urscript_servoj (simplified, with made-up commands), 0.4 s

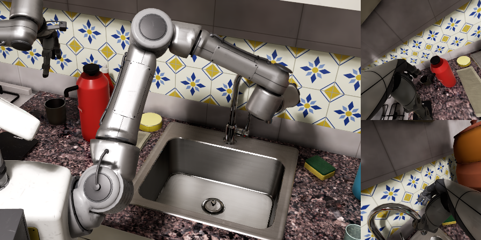R joints 131 39 109 104 -57 -63 -44, 492 -701 472, 81 8 -58, 19 -97 14, 46, tips 14 20 134, 25 82 135, 6 82 135, -11 82 131. L joints 118 44 -69 111 89 -95 92, 559 -30 539, 0 0 -100, -100 0 0, 104, tips 9 10 133, 25 -112 135, 7 -113 135, -11 -113 131. Torso joints 638. Camera -651 -340 1143, 83 -6 -55, -5 -100 3
right: servoj([2.2939, 0.6835, 1.9086, 1.8097, -0.9978, -1.1014, -0.7610])
right: rq_move(142)
right: set_thumb([0.014, 0.020, 0.134])
right: set_index([0.025, 0.082, 0.135])
right: set_middle([0.006, 0.082, 0.135])
right: set_ring([-0.011, 0.082, 0.131])
left: servoj([2.0615, 0.7764, -1.2005, 1.9307, 1.5550, -1.6591, 1.6092])
left: rq_move(0)
left: set_thumb([0.009, 0.010, 0.133])
left: set_index([0.025, -0.112, 0.135])
left: set_middle([0.007, -0.113, 0.135])
left: set_ring([-0.011, -0.113, 0.131])
set_torso([0.638])

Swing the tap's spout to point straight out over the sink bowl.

right: servoj([2.2372, 0.6711, 1.9637, 1.7730, -0.9507, -1.0703, -0.7544])
right: rq_move(173)
right: set_thumb([0.014, 0.031, 0.132])
right: set_index([0.025, 0.075, 0.134])
right: set_middle([0.006, 0.077, 0.134])
right: set_ring([-0.011, 0.074, 0.131])
left: servoj([2.0619, 0.7768, -1.2001, 1.9317, 1.5556, -1.6595, 1.6100])
